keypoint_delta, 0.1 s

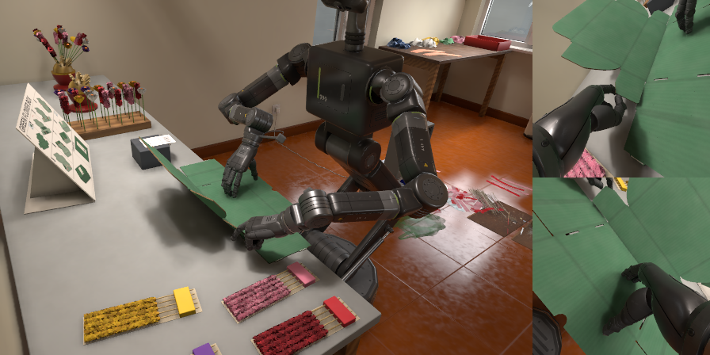R -35 656 1081, 6 99 9, -59 11 -80, 96, tips 16 -12 123, 21 105 124, 4 106 125, -13 107 122, -28 104 102. L 6 659 766, -20 98 5, 95 21 -22, 0, tips 32 -77 95, 28 -110 121, 6 -40 64, -10 -38 58, -22 -37 55. Base. Camera 1439, 3 50 87, 100 -6 0

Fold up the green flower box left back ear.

R499511499507493508509504508t500500500i500500500m502500502r500500500l500500500 L526492518493499502493498504t500499500i501500500m500500500r500500500l500500500 B500500500
